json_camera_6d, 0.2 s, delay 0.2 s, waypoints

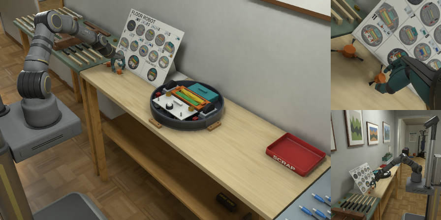R -244 -215 1816, -1 81 59, 80 -35 49, 23, tips 13 15 104, 13 63 105, 5 37 62. Base. Camera 922, 1 -81 -59
{"arm": {"position": [-0.244, -0.215, 1.816], "rotation": [-0.599, -0.476, 0.643, 0.800, -0.347, 0.489], "gripper": 0.023, "thumb": [0.013, 0.015, 0.104], "index": [0.013, 0.063, 0.105], "middle": [0.005, 0.037, 0.062]}, "base": [0.000, 0.000, 0.000]}

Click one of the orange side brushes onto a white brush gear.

{"arm": {"position": [-0.244, -0.213, 1.817], "rotation": [-0.599, -0.477, 0.643, 0.800, -0.347, 0.489], "gripper": 0.023, "thumb": [0.013, 0.015, 0.104], "index": [0.013, 0.064, 0.105], "middle": [0.005, 0.037, 0.063]}, "base": [0.000, 0.000, 0.000]}
